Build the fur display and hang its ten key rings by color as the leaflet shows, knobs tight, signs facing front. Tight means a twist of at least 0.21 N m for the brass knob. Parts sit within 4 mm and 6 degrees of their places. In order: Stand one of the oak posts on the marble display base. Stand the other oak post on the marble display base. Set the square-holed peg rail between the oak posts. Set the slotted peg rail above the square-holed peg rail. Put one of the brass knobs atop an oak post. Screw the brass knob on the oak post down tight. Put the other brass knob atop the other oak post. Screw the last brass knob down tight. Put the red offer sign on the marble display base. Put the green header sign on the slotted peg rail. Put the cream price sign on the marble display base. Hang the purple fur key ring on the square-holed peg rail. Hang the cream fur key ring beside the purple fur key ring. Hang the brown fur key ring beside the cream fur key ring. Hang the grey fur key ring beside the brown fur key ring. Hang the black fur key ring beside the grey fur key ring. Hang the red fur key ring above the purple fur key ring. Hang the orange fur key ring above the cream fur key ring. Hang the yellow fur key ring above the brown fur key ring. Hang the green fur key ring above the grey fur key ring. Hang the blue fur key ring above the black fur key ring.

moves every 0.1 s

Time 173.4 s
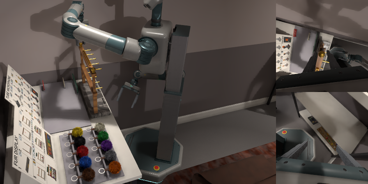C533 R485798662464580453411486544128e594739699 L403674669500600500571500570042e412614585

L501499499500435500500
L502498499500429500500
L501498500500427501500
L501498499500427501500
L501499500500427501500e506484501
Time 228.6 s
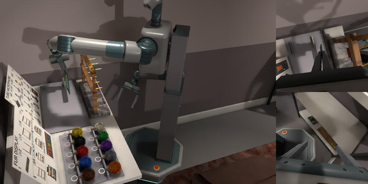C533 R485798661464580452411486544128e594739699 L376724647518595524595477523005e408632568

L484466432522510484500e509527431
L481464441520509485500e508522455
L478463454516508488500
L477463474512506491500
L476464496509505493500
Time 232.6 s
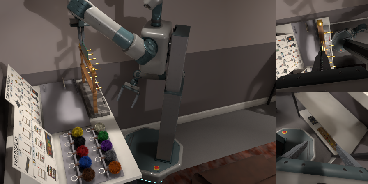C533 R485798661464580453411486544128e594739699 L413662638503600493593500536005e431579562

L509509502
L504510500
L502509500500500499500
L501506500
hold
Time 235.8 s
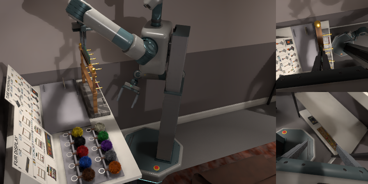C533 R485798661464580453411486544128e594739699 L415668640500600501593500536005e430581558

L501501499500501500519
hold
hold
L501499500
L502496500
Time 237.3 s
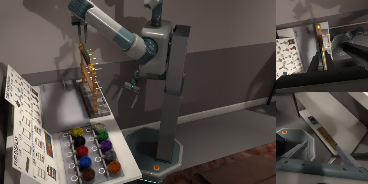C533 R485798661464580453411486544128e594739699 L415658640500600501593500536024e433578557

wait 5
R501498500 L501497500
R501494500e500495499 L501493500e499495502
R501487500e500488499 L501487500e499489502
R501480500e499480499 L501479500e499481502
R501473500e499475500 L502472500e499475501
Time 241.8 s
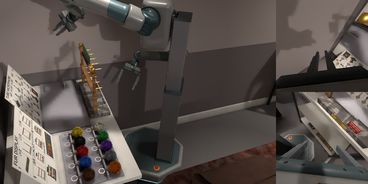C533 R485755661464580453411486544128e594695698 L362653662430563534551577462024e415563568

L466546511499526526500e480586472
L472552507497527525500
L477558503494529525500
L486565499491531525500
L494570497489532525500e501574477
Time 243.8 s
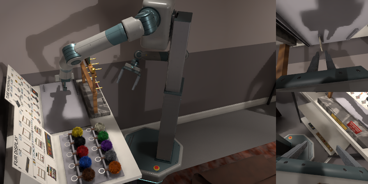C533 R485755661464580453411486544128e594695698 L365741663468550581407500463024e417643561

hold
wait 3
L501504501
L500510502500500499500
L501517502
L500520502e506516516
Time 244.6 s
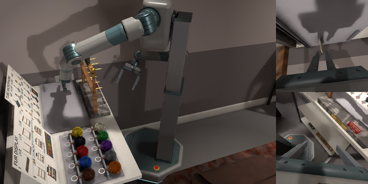C533 R485755661464580453411486544128e594695698 L365744663469550581407500463024e417644564

L501520501e507518514
L501517500e507515511
L501510500e504510508
L501505500e502505505
Le501502502
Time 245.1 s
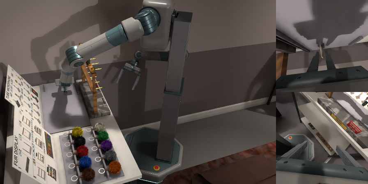C533 R485755661464580453411486544128e594695698 L365750663469550581407501464024e419649568

hold
hold
L501499500500500500476
hold
hold
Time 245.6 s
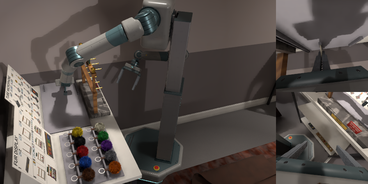C533 R485755661464580453411486544128e594695698 L365750663469550581407501463003e419650568

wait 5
L501497500
L501491500
L502483498
L506475489
L513471476
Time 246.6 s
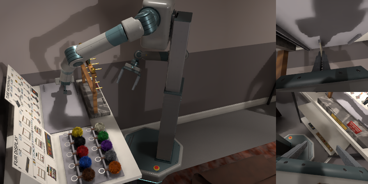C533 R485755661464580453411486544128e594695698 L365748663469550580407501463003e419647564

L522470457500501501500
L530471441500501502500
L536476430500501503500
L540480424500501503500
L541484423500501504500
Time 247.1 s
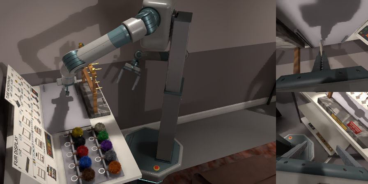C533 R485755661464580452411486544128e594695698 L376737641467551580407498463003e425642534

L541486422500501505500
L541488422499501506500
L541490422499501506500
L541491422499500506500
L541492422499500506500
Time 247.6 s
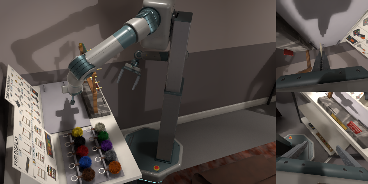C533 R485755661464580453411486544128e594695698 L391733610464549579407490464003e441635507

L542493422499500505500
L543493423499501505500
L545493424e546476458
L547494425499501503500e548477461
L551495428499500502500e550479464
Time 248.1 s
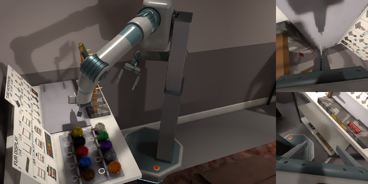C533 R485755661464580453411486544128e594695698 L408730579461548578408484464003e459625489

L555495431e549478468
L559497437
L563498444499500499500
L565500457
L567501470499500498500
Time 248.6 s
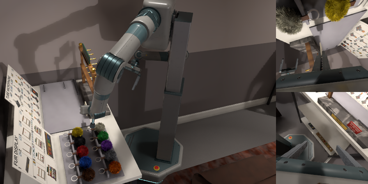C533 R485755661464580453411486544128e594695699 L429729556460549578408483464003e477617478

L568504488500500497500
L569506504500500496500
L570508522499500495500
L569509538499500495500
L567510552499501494500
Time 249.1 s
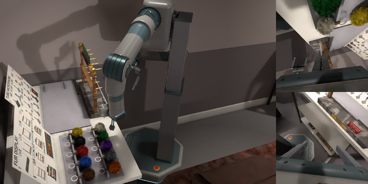C533 R485755661464580453411486544128e594695699 L458732556462552577408487463003e482617477

L562509561499501493500
L549506567499501493500e493538512
L534503571499500494500e493540513
L512498571500500494500
L491494570500500495500
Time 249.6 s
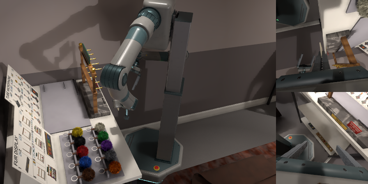C533 R485755661464580453411486544128e594695698 L475735582467555576407495463003e479632481

L470491567500501495500
L456491565499501496500e465522525
L451498559499501497500e460522530
L455506551e461523532
L467515536e470522528
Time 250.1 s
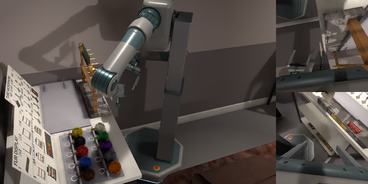C533 R485755661464580453411486544128e594695698 L460734606470557576407499464003e466642491

L480519522500500499500
L491515510
hold
hold
hold
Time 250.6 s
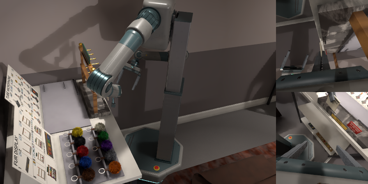C533 R485755661464580453411486544128e594695698 L454739612471557577407500464003e462647496

L501500501
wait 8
L501499501
hold
hold
L495501500
L490503497499499501500
L485505495
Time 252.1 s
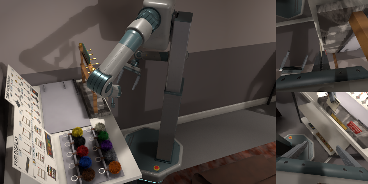C533 R485755661464580453411486544128e594696698 L453740612471558576407500464003e461647496

L484506494
L488507496
L494509498
L498509500
L500508501
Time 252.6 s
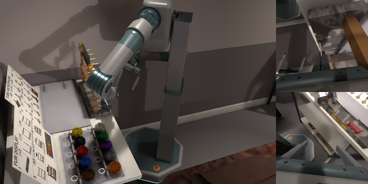C533 R485755661464580453411486544128e594696698 L449743610470558576407499464003e462647496

L501506500
hold
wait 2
L501499501
hold
hold
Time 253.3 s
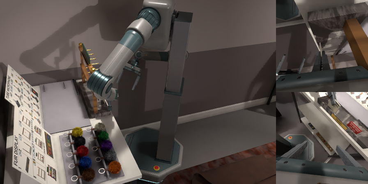C533 R485755661464580453411486544128e594696698 L449745610470558576407499463003e462648497

L500499503
L499500504
L499501505502500501500
L500502503505500502500
L500506501507500503500
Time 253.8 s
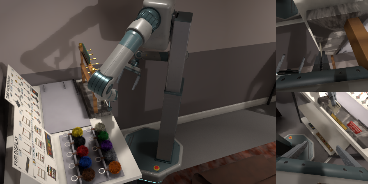C533 R485755661464580453411486544128e594696698 L448745611470556577407500464003e462650497

L501509499507500503500
L502512499
L502513499
hold
L501506500
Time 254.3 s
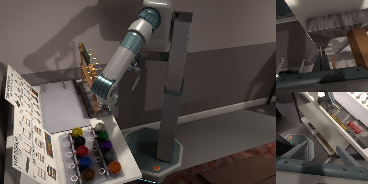C533 R485755661464580453411486544128e594696698 L448750610468551580407499464003e466654498

L501502500500500500500
hold
hold
hold
L501499501500500500521
hold
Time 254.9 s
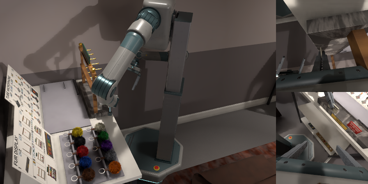C533 R485755661464580453411486544128e594696698 L448750610468551580407500464003e466654498

hold
hold
L502498500
L503495495
L505489489
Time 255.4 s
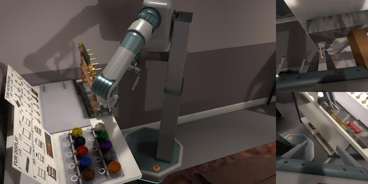C533 R485755661464580453411486544128e594696698 L449750610468551580407500464024e466654498

L509480479
L513473471
L519471468
L526474470
L537485480
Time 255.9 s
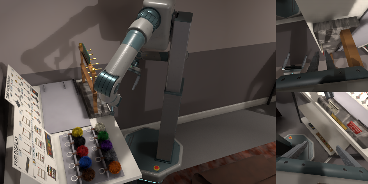C533 R485755661464580453411486544128e594696698 L453742601468551580407500463024e471644489

L546497489
L544503496
L536503497
L522501498
hold
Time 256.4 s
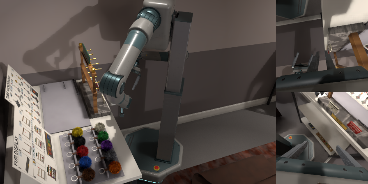C533 R485755661464580453411486544128e594696698 L468740596468551580407500463024e477644487

hold
hold
hold
B497499499
B489497495
B478494490
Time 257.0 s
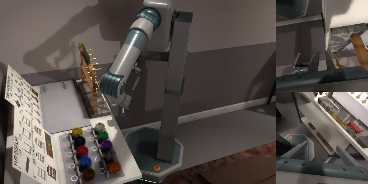C533 R486755662464580453411486544128e596696698 L470741596469551580407500464024e478644487

B466492484
B455489480
B446487476
B440485473
B437485471
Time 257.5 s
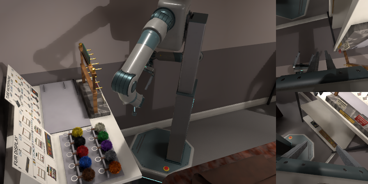C533 R511755665461580455415486550128e626695694 L491740601474551582404500470024e492644492

B435485470
L500500500 B436485471
B439485472
B444487475
B452489478
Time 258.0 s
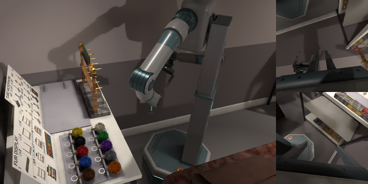C533 R549755668456580460420486559128e665696684 L522740606483550585402500481024e512644498

B462491482
B473493487
B484496493
L497500502500500500500
hold
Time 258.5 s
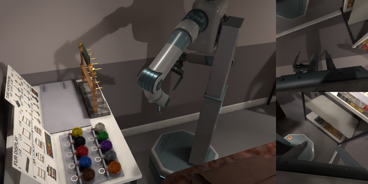C533 R566755667454580462423486563128e680696679 L537740607487550585401499485024e519644499

L499500501
hold
hold
hold
hold
